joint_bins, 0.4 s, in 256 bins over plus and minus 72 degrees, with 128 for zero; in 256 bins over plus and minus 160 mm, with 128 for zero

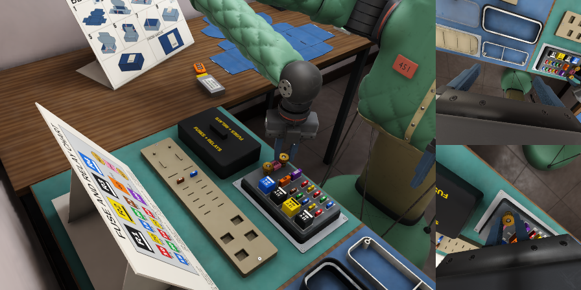R joints 108 39 -106 129 -82 78 -142, 562 -70 70, 0 0 -100, -75 66 0, 23. L joints 116 60 -92 120 -69 101 -119, 615 283 279, 0 0 -100, 0 -100 0, 110. Torso joints 466. Camera 1098 324 686, -47 -57 -68, -79 61 3

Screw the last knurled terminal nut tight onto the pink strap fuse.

132 127 124 128 130 125 210 35 128 128 128 128 128 128 128 255 127
